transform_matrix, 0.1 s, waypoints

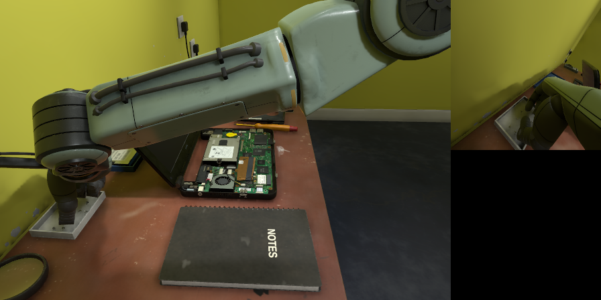R 98 706 18, 0 30 -96, 94 33 11, 5, tips 22 39 128, 24 73 131, 8 52 89, -13 48 79. Camera -289 379 359, 86 13 -49, 13 -99 -4
matrix: -0.343 0.939 0.005 0.098 0.898 0.326 0.296 0.706 0.276 0.106 -0.955 0.018; gripper: 0.005; thumb: 0.022 0.039 0.128; index: 0.024 0.073 0.131; middle: 0.008 0.052 0.089; ring: -0.013 0.048 0.079

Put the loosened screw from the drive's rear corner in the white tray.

matrix: -0.331 0.943 0.005 0.089 0.899 0.314 0.306 0.700 0.287 0.106 -0.952 0.033; thumb: 0.022 0.039 0.129; index: 0.024 0.073 0.130; middle: 0.007 0.053 0.089
